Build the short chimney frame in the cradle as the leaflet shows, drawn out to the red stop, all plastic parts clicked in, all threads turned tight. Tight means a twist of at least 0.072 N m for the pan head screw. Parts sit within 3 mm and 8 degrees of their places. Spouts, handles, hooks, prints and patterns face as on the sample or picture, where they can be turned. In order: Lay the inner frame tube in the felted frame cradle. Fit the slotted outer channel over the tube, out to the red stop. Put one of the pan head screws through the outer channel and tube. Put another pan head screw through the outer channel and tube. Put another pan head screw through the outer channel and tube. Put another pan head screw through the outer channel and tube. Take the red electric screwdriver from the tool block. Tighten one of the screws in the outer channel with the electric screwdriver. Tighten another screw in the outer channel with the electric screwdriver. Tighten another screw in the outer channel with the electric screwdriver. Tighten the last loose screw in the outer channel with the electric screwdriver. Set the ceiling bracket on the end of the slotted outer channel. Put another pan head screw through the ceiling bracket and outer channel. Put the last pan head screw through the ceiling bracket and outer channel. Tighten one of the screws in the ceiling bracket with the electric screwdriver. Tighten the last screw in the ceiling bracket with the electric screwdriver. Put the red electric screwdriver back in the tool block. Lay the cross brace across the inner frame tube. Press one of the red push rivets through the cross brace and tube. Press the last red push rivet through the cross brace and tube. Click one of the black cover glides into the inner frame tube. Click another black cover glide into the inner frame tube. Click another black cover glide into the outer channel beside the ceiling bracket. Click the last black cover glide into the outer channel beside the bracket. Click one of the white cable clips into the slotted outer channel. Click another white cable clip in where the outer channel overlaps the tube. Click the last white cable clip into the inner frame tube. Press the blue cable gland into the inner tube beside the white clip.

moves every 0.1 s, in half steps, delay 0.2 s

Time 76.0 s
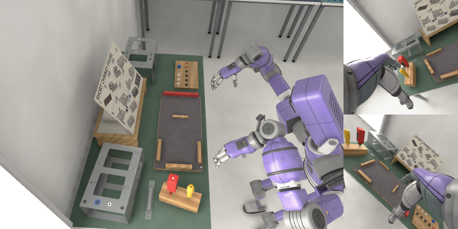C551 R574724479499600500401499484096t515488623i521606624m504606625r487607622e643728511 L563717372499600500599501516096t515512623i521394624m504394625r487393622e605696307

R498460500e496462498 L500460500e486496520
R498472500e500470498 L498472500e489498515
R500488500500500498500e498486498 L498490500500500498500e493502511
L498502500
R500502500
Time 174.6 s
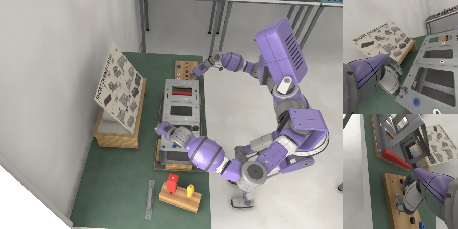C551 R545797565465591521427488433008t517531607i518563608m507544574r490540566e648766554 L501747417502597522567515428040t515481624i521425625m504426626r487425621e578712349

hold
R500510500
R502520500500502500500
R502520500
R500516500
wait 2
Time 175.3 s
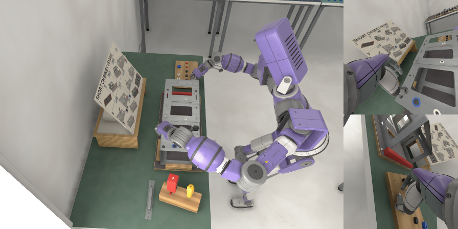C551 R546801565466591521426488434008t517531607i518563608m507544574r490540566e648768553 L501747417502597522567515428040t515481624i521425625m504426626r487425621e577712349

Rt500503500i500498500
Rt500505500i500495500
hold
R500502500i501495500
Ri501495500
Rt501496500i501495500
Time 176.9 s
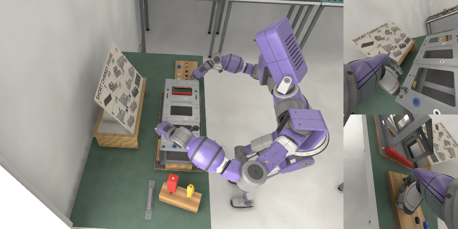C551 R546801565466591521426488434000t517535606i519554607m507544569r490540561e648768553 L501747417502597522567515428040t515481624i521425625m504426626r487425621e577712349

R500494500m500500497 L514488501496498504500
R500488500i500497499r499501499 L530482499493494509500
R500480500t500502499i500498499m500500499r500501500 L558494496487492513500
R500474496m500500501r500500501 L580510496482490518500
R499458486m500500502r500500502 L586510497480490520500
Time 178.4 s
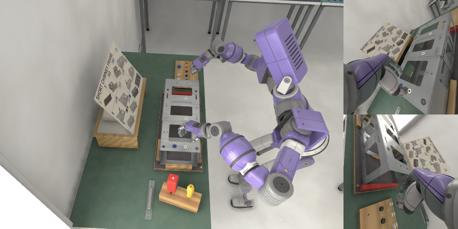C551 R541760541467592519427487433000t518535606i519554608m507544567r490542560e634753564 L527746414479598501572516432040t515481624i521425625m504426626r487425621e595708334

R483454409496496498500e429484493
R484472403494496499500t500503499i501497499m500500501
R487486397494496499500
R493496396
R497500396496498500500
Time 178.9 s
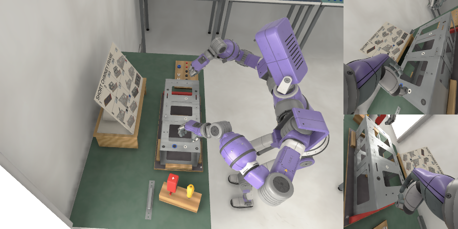C551 R537748517468594515428486432000t518535606i519554608m507544567r490542560e615749561 L527747414479598501572516432040t515481624i521425625m504426626r487425621e595708334

R499506396
R501508395498500498500
R504510397
R505512395498502498500
R508516397496502500500
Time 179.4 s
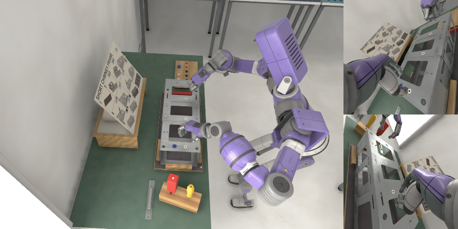C551 R536749488469594512429486432000t518535606i519554608m507544568r490542560e596754546 L527747414479598501572516432040t515481624i521425625m504426626r487425621e595708334

R508518399496502500500
R506522405
R505526413
R504530437498502500500
R503528466
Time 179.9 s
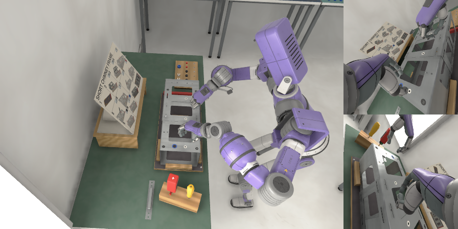C551 R538754461470595511427485433000t518535606i519554608m507544568r490542560e585759526 L527747414479598501572516432040t515481624i521425625m504426626r487425621e595708334

R503518486
hold
hold
hold
hold
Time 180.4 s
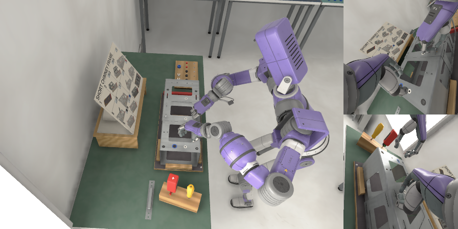C551 R538759453470595510427484434000t518535606i519554608m507544568r490542560e585761523 L527747414479598501572516432040t515481624i521425625m504426626r487425621e595708334

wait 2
R500504500
R502508500
R502508500
R500506502
hold
R500502500
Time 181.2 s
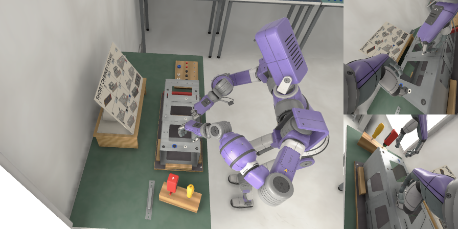C551 R539760453470595510427484434000t518535606i519554608m507544568r490542560e586762524 L527747414479598501572516432040t515481624i521425625m504426626r487425621e595708334

R500502500
hold
hold
R500502498
hold
R500502502
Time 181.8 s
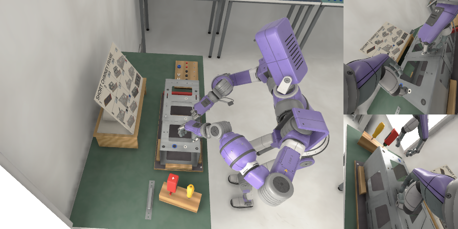C551 R539761454470595510427484434000t518535606i519554608m507544568r490542560e586763524 L527747414479598501572516432040t515481624i521425625m504426626r487425621e595708334

R500502502
R500502498502500498500
R498502496505500493500
R498500498509500491500
hold
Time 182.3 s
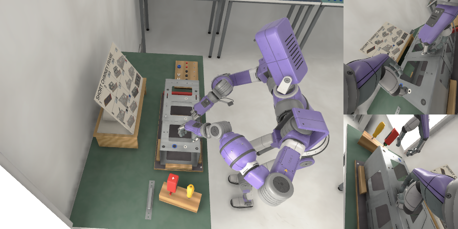C551 R539762453471595511426486434000t517535606i519554608m507544568r490542560e585762523 L527747414479598501572516432040t515481624i521425625m504426626r487425621e595708334

R500500500
hold
hold
Rt500502499i500498499
Rt500501500i500499500
Rt500499500i500501500
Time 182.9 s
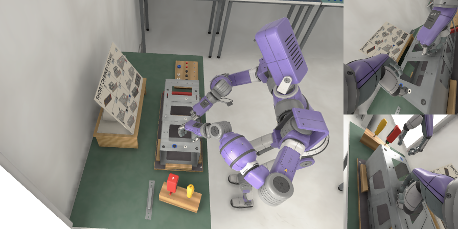C551 R539762453474596515426490433000t517535606i519554608m507544568r490542560e584761522 L527747414479598501572516432040t515481624i521425625m504426626r487425621e595708334

Rt500498500i500502500
Rt500497500i500503500
Rt500494501i499508500m500500503r500499503
Rt500497500m500500504r500499504
Rt500499500m499500505r500499505
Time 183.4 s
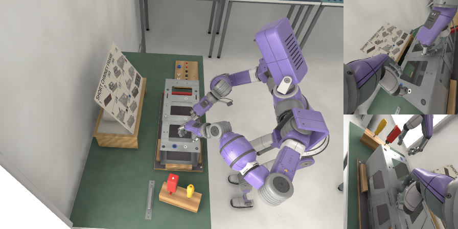C551 R539762453474596514426490433006t517531607i519560608m507544569r490541561e584761522 L527747414479598501572516432040t515481624i521425625m504426626r487425621e595708334

hold
Rt500501500
Rm500500501
Rr500500501
Rm500500501
R500498500
R500488500
R500474504
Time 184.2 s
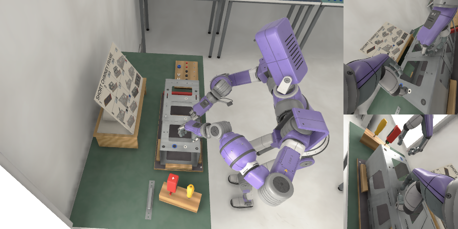C551 R539762454474596515426490433007t517531607i518563608m506544574r490541566e584761522 L527747414479598501572516432040t515481624i521425625m504426626r487425621e595708334

R500466516
R497462534
R497466565500498502500
R495472589502498502500
R496480601
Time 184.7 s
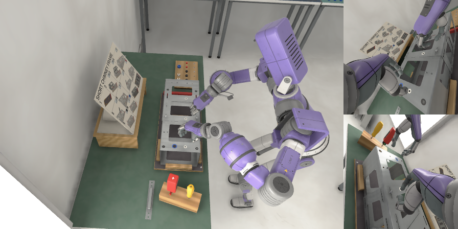C551 R538753462473595514427490433007t517531607i518563608m506544574r490541566e583757527 L527747414479598501572516432040t515481624i521425625m504426626r487425621e595708334

R496486601502498502500
R494490601
R494492603
R497494605502504502500e563490564
R500494602502506504500e564490556
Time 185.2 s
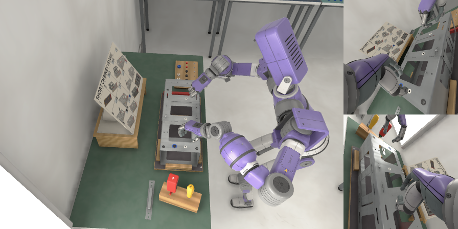C551 R537749490472595515428490432007t517531607i518563608m506544574r490541566e597753547 L527747414479598501572516432040t515481624i521425625m504426626r487425621e595708334

R502496602502508502500e568486553
R502500602502512502500e567484547
R505506604502516502500e571486541
R508514598502518502500
R510526597504518504500
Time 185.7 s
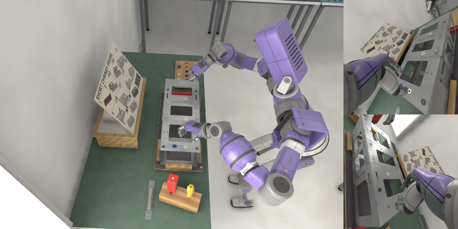C551 R538749518471594520422489439007t517531607i518563608m506544574r490541566e615750561 L527747414479598501572516432040t515481624i521425625m504426626r487425621e595708334

R511540593504518504500
R513550587502516502500e566524499
R513556585502514502500e559534488
R512564583504514502500e555536482
R512566579504514500500
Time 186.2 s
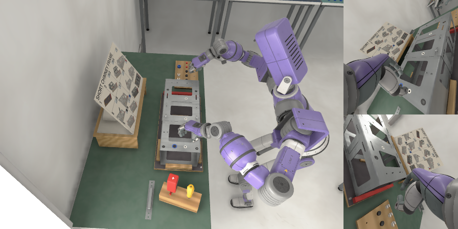C551 R541760544472593526414488451007t517531607i518563608m506544574r490541566e635754564 L527747414479598501572516432040t515481624i521425625m504426626r487425621e595708334

R512570577502512500500
R513570573502510502500
R513574571502512502500
R511576567502512502500
R510576559502508500500
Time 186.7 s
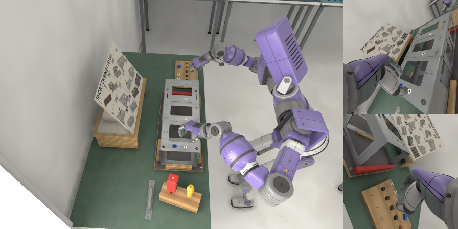C551 R544779565475592530409488461007t517531607i518563608m506544574r490541566e647761558 L527747414479598501572516432040t515481624i521425625m504426626r487425621e595708334

R509572549502506500500
R505560532502506500500
R504546516
R500522504
R500504500
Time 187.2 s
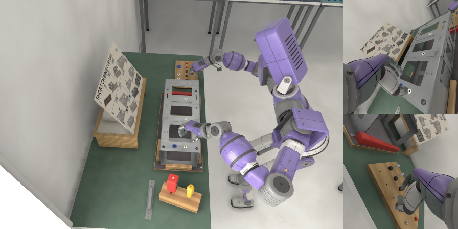C551 R546797577477592532407488467007t517531607i518563608m506544574r490541566e650766554 L527747414479598501572516432040t515481624i521425625m504426626r487425621e595708334

R500500500
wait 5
R500508500
R500518500
R500520500
R500516500e501512490
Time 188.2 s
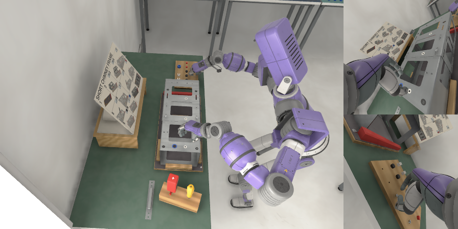C551 R546799577476592533407488467007t517531607i518563608m506544574r490541566e650766554 L527747414479598501572516432040t515481624i521425625m504426626r487425621e595708334

hold
hold
Ri499500499
hold
Rt501502500i500497500
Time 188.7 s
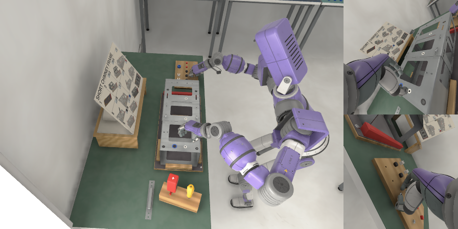C551 R546801577476591533407488467007t517531606i518563608m506544574r490541566e650768553 L527747414479598501572516432040t515481624i521425625m504426626r487425621e595708334

Rt501505500i501495500
hold
Rt500503500i500495500
Ri500495500
Rt500496500i500495500
Ri501495499
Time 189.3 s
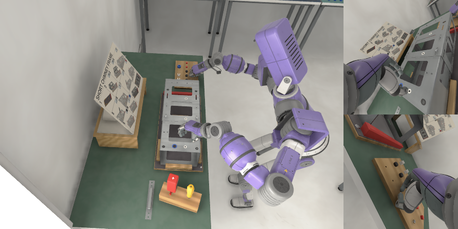C551 R546801577477592533407488467000t518536606i518556608m506544574r490541566e650768553 L527747414479598501572516432040t515481624i521425625m504426626r487425621e595708334

Rt500500499i500499499r500500499
Rt501504499i501498498m500500497r500500497
Rt500505499
Rt500503499m500500497r500500497
Rt500503499i500497498m500500497r500500497
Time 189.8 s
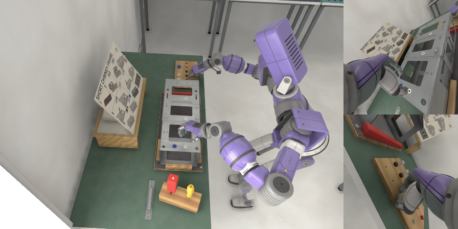C551 R546801577476591533407488467000t518535606i519554608m506544572r490541564e650768552 L527747414479598501572516432040t515481624i521425625m504426626r487425621e595708334

Rm500500497
Rm500500497r500500497
hold
R500500500m500500497r500501498
R500494500i501496498r500501498
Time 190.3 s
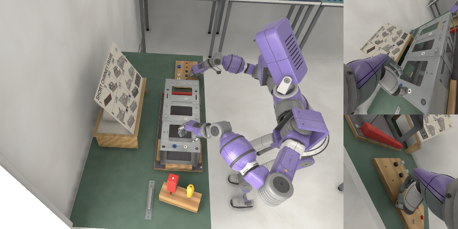C551 R546801577476592533407488467000t517535606i519554608m506544568r490541560e650768552 L527747414479598501572516432040t515481624i521425625m504426626r487425621e595708334

R500486500m500501498
R498480498r500501499
R497474494
R490456481
R482440464498500500500
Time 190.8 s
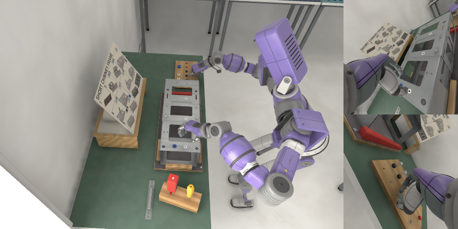C551 R546797576476591533407488467000t518535606i519554608m506545565r490542558e650767554 L527747414479598501572516432040t515481624i521425625m504426626r487425621e595708334

R472432447
R465428433498500500500
R465430429496500498500
R465430429e441488508
R464430427496500500500
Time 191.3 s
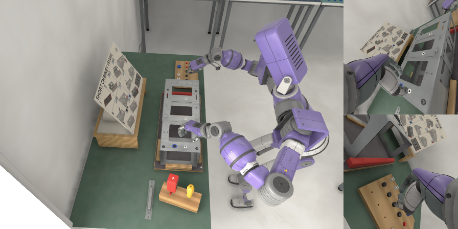C551 R539779561477592531406488467000t518535606i519554608m506545565r490542558e640763557 L527747414479598501572516432040t515481624i521425625m504426626r487425621e595708334

R466430427496500500500
R466428427496500500500
R468430427494500501500
R468436425
R466442419496498500500
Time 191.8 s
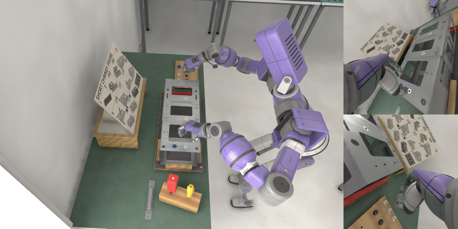C551 R529759541477593528406487468000t518535606i519554608m506545565r490542558e620758558 L527747414479598501572516432040t515481624i521425625m504426626r487425621e595708334

R461460413494498501500e411494457
R456476408e416502444
R454490404496498500500
R452498402
R452506404t500504498m500500499
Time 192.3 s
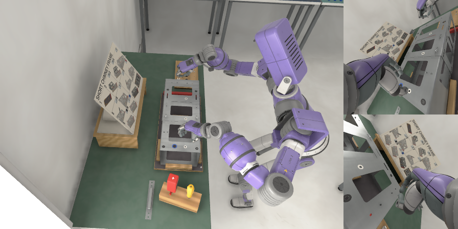C551 R518749516477594524407485467000t518535606i519554608m506545565r490542558e597756545 L527746414479598501572516432040t515481624i521425625m504426626r487425621e595708334

R452508402498498500500
R452512402496498500500
R454516406
R457522410
R462528421498500502500
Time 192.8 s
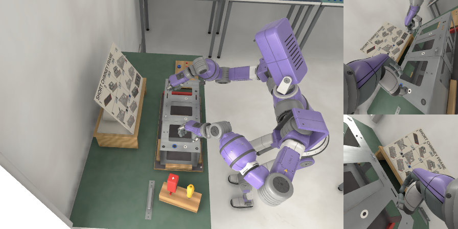C551 R505752489477595522407485467000t518535606i519554608m506545564r490542558e582755527 L527747414479598501572516432040t515481624i521425625m504426626r487425621e595708334

R472532443
R483530468
R493520487
hold
hold
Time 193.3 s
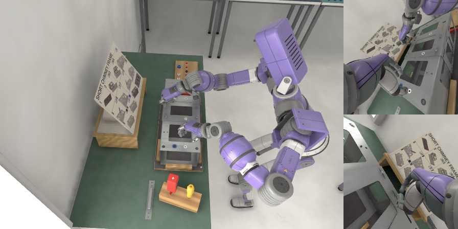C551 R498759476477595522407484467000t518535606i519554608m506545564r490542558e578757517 L527747414479598501572516432040t515481624i521425625m504426626r487425621e595708334

hold
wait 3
R502502500502500498500
R502504498505500493500t501504498i500497499
R500504498505500493500
R500504498504500496500
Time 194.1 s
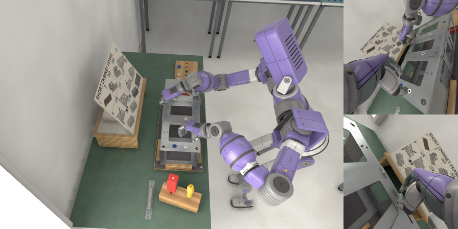C551 R498760476478595522407486467000t518535606i519554608m506545564r490542558e578756516 L527747414479598501572516432040t515481624i521425625m504426626r487425621e595708334

R500506500
hold
R500504502
hold
R500502500
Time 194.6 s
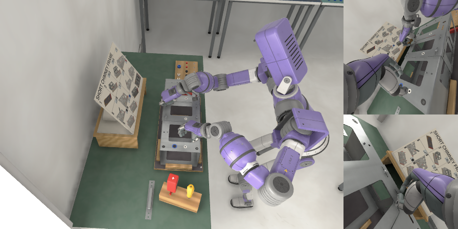C551 R498761476480595525406489467000t518535606i519554608m506545564r490542558e578756516 L527747414479598501572516432040t515481624i521425625m504426626r487425621e595708334

hold
hold
R500502498
Rt500505498i501496498
R500502502
hold
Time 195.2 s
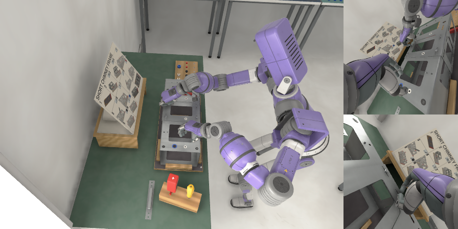C551 R498761476480595525406489467000t518535606i519554608m506545564r490542558e578756516 L527747414479598501572516432040t515481624i521425625m504426626r487425621e595708334

R500502500504500498500
R498502496513500489500
R495502494518500482500
R498500496513498487500
hold
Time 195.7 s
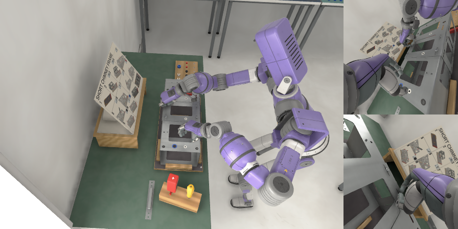C551 R498762476487594532406499466000t518535606i519554608m506545564r490542558e575753513 L527747414479598501572516432040t515481624i521425625m504426626r487425621e595708334

R500500498
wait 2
Rt500503499i500498499
Rt501500500i500499500
Rt500499500i500501500
Rt500498500i500502500
Rt500497500i500503500
Rt500496500i499506500m500500502r500499501
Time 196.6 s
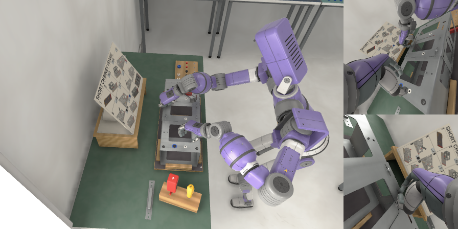C551 R498762476489593534406502465001t518534607i519555608m506545564r490542558e574752512 L527747414479598501572516432040t515481624i521425625m504426626r487425621e595708334

Ri499507500m500499505r500499504
Rt500499500m500499507r500499505
Rm500499507r500499506
Rt500501500i500501499
Rr500499503
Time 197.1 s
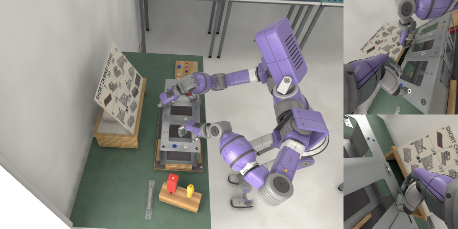C551 R498762476489593534406502465007t518531607i518563609m506543571r490541563e574752512 L527747414479598501572516432040t515481624i521425625m504426626r487425621e595708334

Rm500500502
Rr500500501
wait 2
R500488500t500499500
R500474504
R506464518500498500500
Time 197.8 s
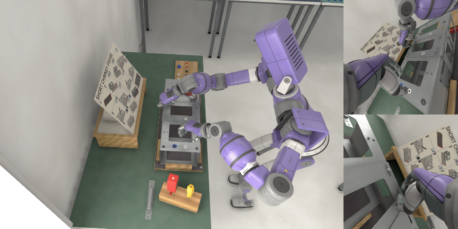C551 R498761476489593534406502466007t518531607i518563608m506543574r490540566e574751512 L527747414479598501572516432040t515481624i521425625m504426626r487425621e595708334

R514462537500496502500
R523466564500492502500
R529474590500490502500
R532478601498488502500
R534484599498488502500
